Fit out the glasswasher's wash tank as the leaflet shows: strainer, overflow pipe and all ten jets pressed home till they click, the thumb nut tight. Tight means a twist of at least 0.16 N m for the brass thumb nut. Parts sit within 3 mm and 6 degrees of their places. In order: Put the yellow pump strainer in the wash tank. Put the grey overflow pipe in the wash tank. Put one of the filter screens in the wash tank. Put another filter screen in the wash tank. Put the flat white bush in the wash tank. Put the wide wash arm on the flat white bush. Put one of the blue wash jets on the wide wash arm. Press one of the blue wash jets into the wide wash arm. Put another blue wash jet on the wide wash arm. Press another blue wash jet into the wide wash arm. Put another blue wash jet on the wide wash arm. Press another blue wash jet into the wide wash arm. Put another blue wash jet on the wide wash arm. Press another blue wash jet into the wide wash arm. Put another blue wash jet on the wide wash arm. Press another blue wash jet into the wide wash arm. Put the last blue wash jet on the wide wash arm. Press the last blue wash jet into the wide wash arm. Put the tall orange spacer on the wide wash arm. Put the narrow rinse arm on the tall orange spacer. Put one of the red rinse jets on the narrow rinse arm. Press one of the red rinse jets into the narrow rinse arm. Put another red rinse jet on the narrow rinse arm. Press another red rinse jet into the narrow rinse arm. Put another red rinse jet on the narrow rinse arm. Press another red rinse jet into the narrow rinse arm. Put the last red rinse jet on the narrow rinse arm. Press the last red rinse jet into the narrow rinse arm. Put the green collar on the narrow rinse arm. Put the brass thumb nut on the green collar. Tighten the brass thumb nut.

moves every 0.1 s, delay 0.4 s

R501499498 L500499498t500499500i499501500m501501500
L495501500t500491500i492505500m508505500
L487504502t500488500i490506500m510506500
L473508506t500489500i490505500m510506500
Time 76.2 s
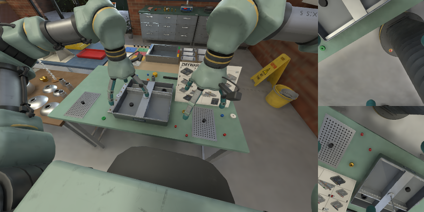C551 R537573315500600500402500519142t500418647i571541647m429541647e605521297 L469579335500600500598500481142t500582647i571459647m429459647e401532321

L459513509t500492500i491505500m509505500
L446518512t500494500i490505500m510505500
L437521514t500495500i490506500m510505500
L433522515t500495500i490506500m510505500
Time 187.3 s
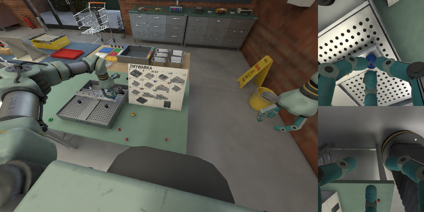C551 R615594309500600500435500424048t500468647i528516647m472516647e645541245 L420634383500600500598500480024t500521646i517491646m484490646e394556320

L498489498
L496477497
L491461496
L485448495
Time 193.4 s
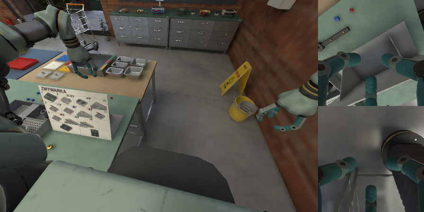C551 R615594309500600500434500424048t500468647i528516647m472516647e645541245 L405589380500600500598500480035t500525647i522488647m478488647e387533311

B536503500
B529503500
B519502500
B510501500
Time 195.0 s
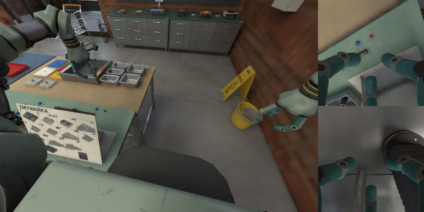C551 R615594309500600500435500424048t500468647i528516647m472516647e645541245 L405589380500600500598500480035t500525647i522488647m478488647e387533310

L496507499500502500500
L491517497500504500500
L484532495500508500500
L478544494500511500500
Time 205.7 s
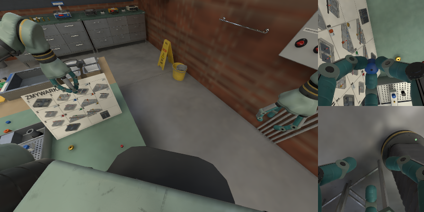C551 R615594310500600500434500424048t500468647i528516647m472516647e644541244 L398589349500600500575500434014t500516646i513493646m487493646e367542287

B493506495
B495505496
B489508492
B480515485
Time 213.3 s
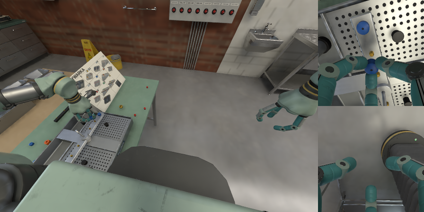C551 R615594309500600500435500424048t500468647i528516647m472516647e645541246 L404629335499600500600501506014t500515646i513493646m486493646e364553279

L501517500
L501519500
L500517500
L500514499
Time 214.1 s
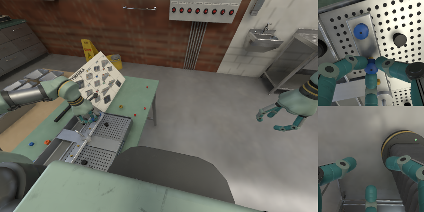C551 R615594309500600500435500424048t500468647i528516647m472516647e645541246 L404636335500600499600500506014t500515646i513493646m487493646e365554281

hold
hold
Lt499491495i491506495m510508494
Lt500497499i497502499m504503499
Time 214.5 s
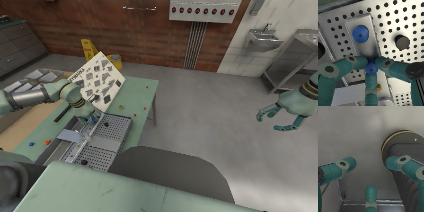C551 R615594309500600500435500424048t500468647i528516647m472516647e645541246 L404638335500600499600500506014t500515646i513493646m487493646e365555282

Lt500501500i501500500m499500500
Lt500502500i502499500m498499500
Lt500503500i503498500m497498500
Lt500504500i503498500m497498500
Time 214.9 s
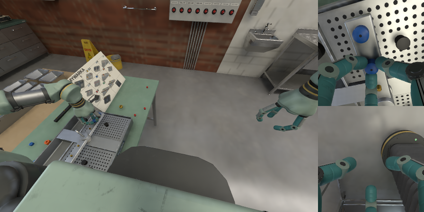C551 R615594309500600500434500424048t500468647i528516647m472516647e645541246 L404638335500600499600500506015t500516646i513493646m487493646e365555282

Lt500503500i503498500m497498500
Li503498500
Lm498499500
Lm499499500
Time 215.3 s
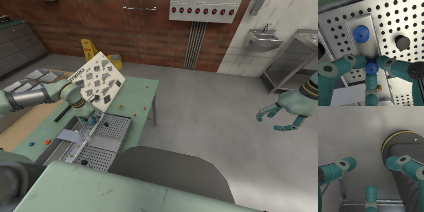C551 R615594309500600500435500424048t500468647i528516647m472516647e645541246 L404638335500600499600500506021t500519646i515492646m484491647e365555282

L500498499
L500495499t500501500
L501491498t500496500i496502500m504502500
L501488498
L501488498t500495500i495502500m505502500
Lt500495500i495502500m505503500
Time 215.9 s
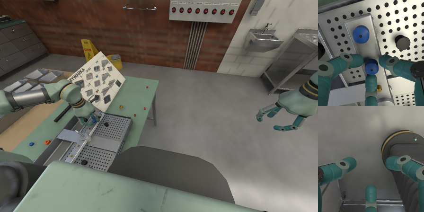C551 R615594309500600500435500424048t500468647i528516647m472516647e645541246 L404638335500600499600500506027t500521646i519490647m481489647e365555282

Lt500496500i495502500m504503500
L500499499t500499500i498501499m502502499
L500502499t500495498i493504496m507504496
L500506499t500498500i497502499m503501499
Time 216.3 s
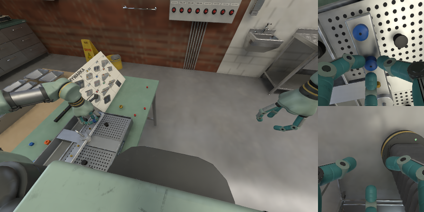C551 R615594309500600500435500424048t500468647i528516647m472516647e645541246 L405635335500600499600500506018t500517646i515492647m485491647e365554281

L500511499t500494498i493504497m507504497
L500513499t500497498i496502498m504502498
L500514499t500501501i503498502m498498502
Lt500502502m497497503
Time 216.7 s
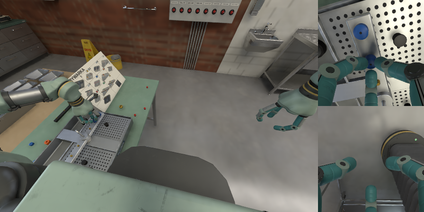C551 R615594309500600500435500424048t500468647i528516647m472516647e645541246 L405635335500600499600500506007t500513646i509494645m491495645e365554281

Lt500501501i500499501m500499501
L499507499t500497498i496501499m504501499
L498502499
L498497499
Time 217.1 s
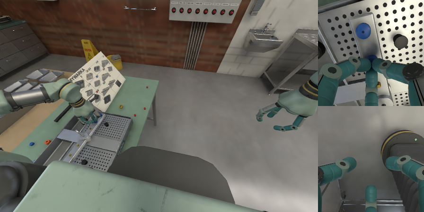C551 R615594310500600500435500424048t500468647i528516647m472516647e645541247 L405637336500600500600500506004t500511645i508496644m491496644e365555283

L498493499i497501499m504501499
L499491499t500501500i501499500m500499500
L499490498t500510502i509494502m493494502
L500491498t500515502i515492502m486492502
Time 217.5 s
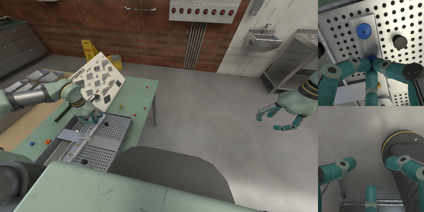C551 R615594310500600500435500424048t500468647i528516647m472516647e645541247 L405637336500600499600500506004t500511645i508496644m491496644e365555282

Lt500513501i513492502m487492502
hold
hold
hold
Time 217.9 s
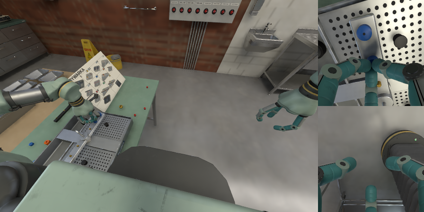C551 R615594309500600500435500424048t500468647i528516647m472516647e645541245 L405635335500600499600500506012t500515646i511493645m489493645e365554280

L500499499
L499498498
L495491497
L489483495
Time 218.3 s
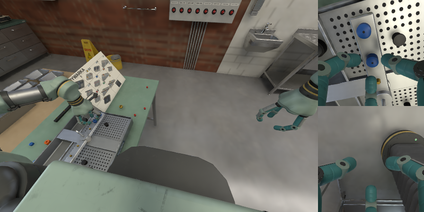C551 R615594309500600500434500424048t500468647i528516647m472516647e645541246 L405634335500600499600500506035t500525646i522487646m478487646e365554280

L474479491
L459478486
L443480481
L434480479e489507451
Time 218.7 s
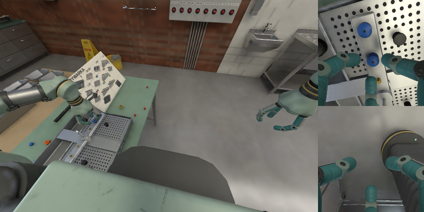C551 R615594309500600500435500424048t500468647i528516647m472516647e645541246 L404632334500600499600500506035t500525646i522487646m478487646e364554279

L430481477e491508452
L429481477e493509456
L429481477e496509463
L428481477e497505468
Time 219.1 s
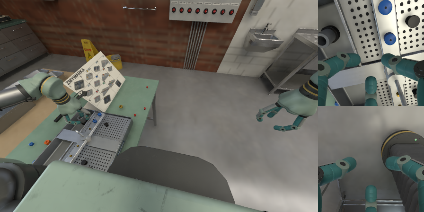C551 R615594309500600500435500424048t500468647i528516647m472516647e645541246 L389626330500600499600500506035t500525646i522487646m478487646e361554267

L428481477
L428481476
L428480476
L428480476
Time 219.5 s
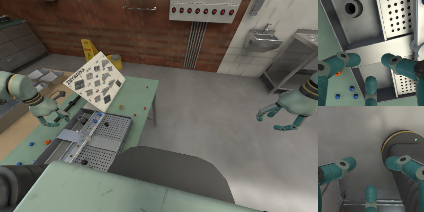C551 R615594310500600500435500424048t500468647i528516647m472516647e645541246 L368621324501600499600499506035t500525646i522487646m478487646e359557254

L428480476e500493496
L429481476e500494502
L431481477e500494509
L434482479e500493515
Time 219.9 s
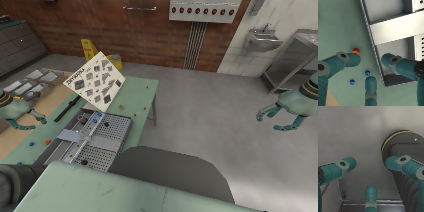C551 R615594310500600500435500424048t500468647i528516647m472516647e645541246 L346615317501600499600499506035t500525646i522487646m478487646e359556248

L442484481
L451486483
L464489487
L474491491
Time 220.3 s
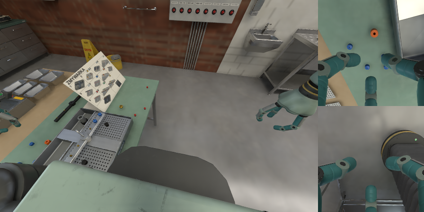C551 R615594310500600500435500424048t500468647i528516647m472516647e646541246 L325610310501600500600499506035t500525646i522487646m478487646e359554249

L485494494
hold
hold
hold
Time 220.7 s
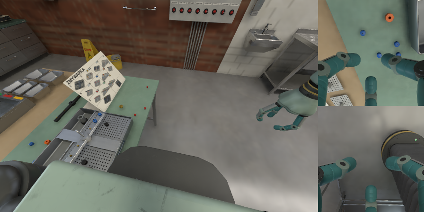C551 R615594310500600500435500424048t500468647i528516647m472516647e646541246 L311606306501600499600499506035t500525646i522487646m478487646e359552255

hold
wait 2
B501499500
hold
hold
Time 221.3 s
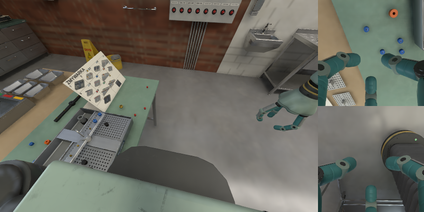C551 R615594310500600500435500424048t500468647i528516647m472516647e646541246 L309606305500600499600500506035t500525646i522487646m478487646e359551257

hold
hold
hold
R501500498 L501499499
R501504499e500505502 L501503499e500505502
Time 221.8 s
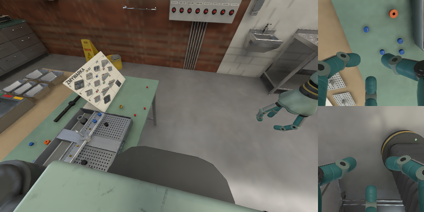C551 R615594310500600500435500424048t500468647i528516647m472516647e645541246 L309606305500600499600500506035t500525646i522487646m478487646e359551257

R501511499e500511501 L501509499e501511502
R501518499e500519502 L501517499e500519502
R501525499e500524501 L501525499e500523501
R501528499e500526501 L501527499e500526501
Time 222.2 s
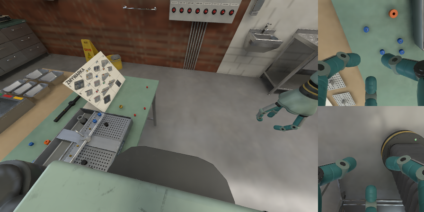C551 R615594310500600500435500424048t500468647i528516647m472516647e646541246 L309606305500600499600500506035t500525646i522487646m478487646e360552257

R501528499e500526501 L501527499e500525501
R501526498e499525502 L501525498e500525500
R501525498e500526501 L501525498e500526501
R501523498e499525502 L501522498e500525500
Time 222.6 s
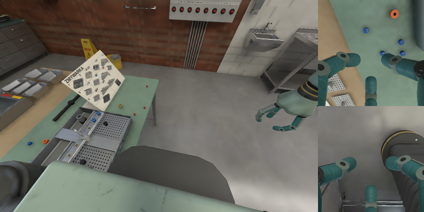C551 R615595310500600500435500424048t500468647i528516647m472516647e646542246 L309607306500600499600500506035t500525646i522487646m478487646e359552257

R501525499e500526501 L501524499e500527502
R501525499e499526502 L501524499e500526502
R501527499e499528502 L501526499e500528502
R500530499e500531501 L501529499e500530501
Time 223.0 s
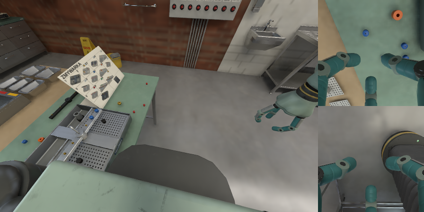C551 R615596310500600500435500424048t500468647i528516647m472516647e646543246 L309608305500600499600500506035t500525646i522487646m478487646e359553257

R500529499e500531501 L501528499e500531501
R500529499e500530501 L501528499e500530501
R501527499e500528501 L501526499e500529501
R501526498e500527501 L501526498e500527501
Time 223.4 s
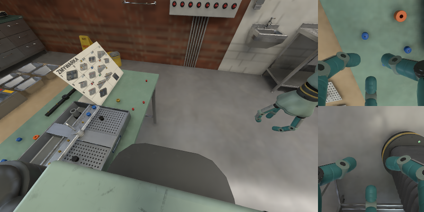C551 R615595310500600500434500424048t500468647i528516647m472516647e646541246 L309607305500600499600500506035t500525646i522487646m478487646e359552257

R501524498e500525501 L501524498e500525501
R501523498e500524500 L501522498e500524501
R501523499e499524501 L500522499e500524502
R501526499e499527501 L500524499e500527502
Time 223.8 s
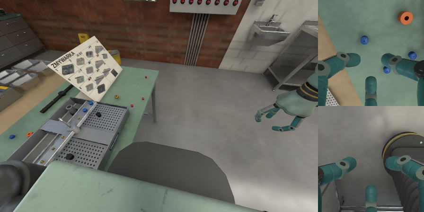C551 R615596310500600500435500424048t500468647i528516647m472516647e646543246 L309608306500600499600500506035t500525646i522487646m478487646e359553257

R501526499e499529502 L501525499e500530502
R501523499e499528502 L501522499e500530502
R500517499e499522502 L501517499e499523501
Le500514501
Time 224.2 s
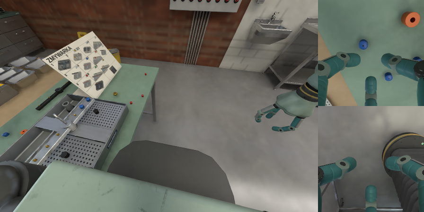C551 R615595310500600500434500424048t500468647i528516647m472516647e646543246 L309608305500600499600500506035t500525646i522487646m478487646e359553257

hold
R501501499
hold
hold
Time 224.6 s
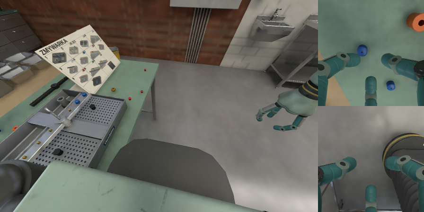C551 R615593310500600500434500424048t500468647i528516647m472516647e646540246 L309605305500600499600500506035t500525646i522487646m478487646e359551257

L498498501500495500500
L496497502500490500500
L493495503501484500500
L491495504501481501500
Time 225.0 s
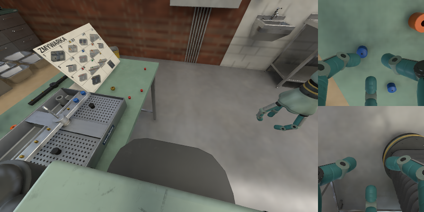C551 R615593310500600500435500424048t500468647i528516647m472516647e646541246 L309606305500600499600500506035t500525646i522487646m478487646e359551257

L492495503501482501500
L493496502500486501500
L496497501500491500500
hold
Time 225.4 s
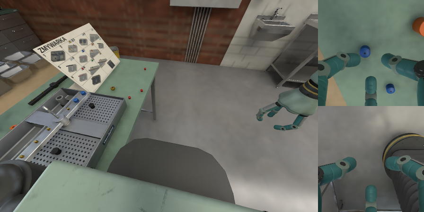C551 R615593310500600500435500424048t500468647i528516647m472516647e646541246 L307605307500600500598500521035t500525646i522487646m478487646e360551260

hold
hold
hold
L502503500
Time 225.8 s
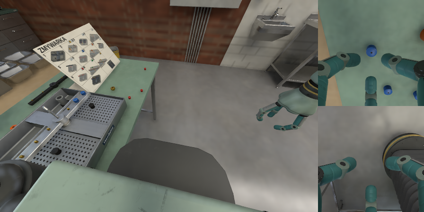C551 R615593310500600500435500424048t500468647i528516647m472516647e646541246 L306604307500600500595500531035t500525646i522487646m478487646e360551264

L503508501500500501500
L503516501
L503522501
L502523500
L502521499
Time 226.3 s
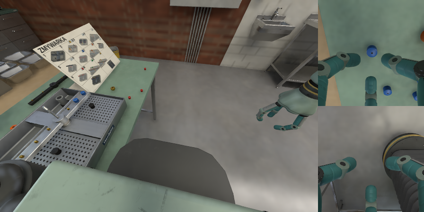C551 R615593310500600500435500424048t500468647i528516647m472516647e646541246 L306606308500600500595500531035t500525646i522487646m478487646e360551264

L501516499
L501511499t500497500i497502500m503502500
L501507499t500496500i496503500m504502500
L501504499
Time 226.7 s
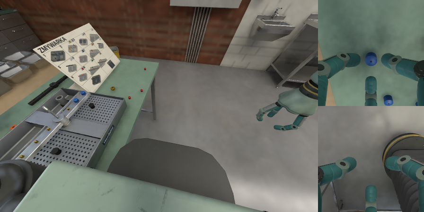C551 R615593310500600500434500424048t500468647i528516647m472516647e646541246 L306613308499600499595501531035t500525646i522487646m478487646e360552263

Lt500496500i496502500m504502500
Lt500496500i496502500m504502500
Lt500496500i496502500m504502500
Lt500496500i496502500m504502500
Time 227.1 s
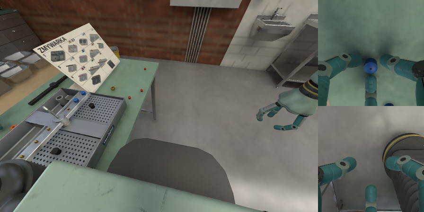C551 R615593310500600500435500424048t500468647i528516647m472516647e646541246 L306616308500600500595501531027t500521646i518490646m481489646e360553263

Lt500496500i496502500m504502500
Lt500496500i496502500m504503500
Lt500499499i497502498m503502498
Lt500494497i491505495m508505495
